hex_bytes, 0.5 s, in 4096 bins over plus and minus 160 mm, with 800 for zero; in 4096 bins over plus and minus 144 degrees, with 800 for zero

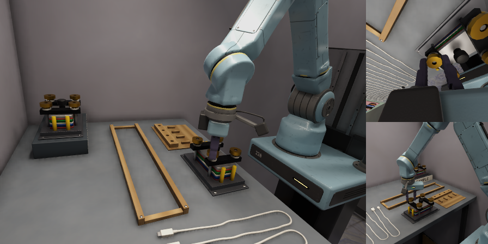R 96 230 439, 0 100 0, 16 0 99, 27. Camera 318, 4 34 94, 99 -11 0

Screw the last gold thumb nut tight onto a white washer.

89A8528027FF803B56BF9
